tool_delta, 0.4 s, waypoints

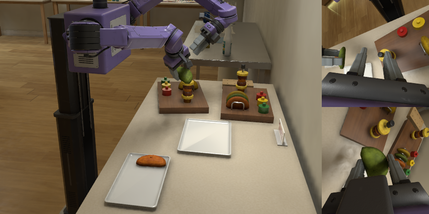R 85 429 1396, 24 78 57, 69 -55 47, 55. L 153 382 1576, -68 70 -21, 38 59 71, 38. Base. Camera 649, 0 39 92, 100 -1 0

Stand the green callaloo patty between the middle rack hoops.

R574558539500542460499 L475472507537482465500 B500500500
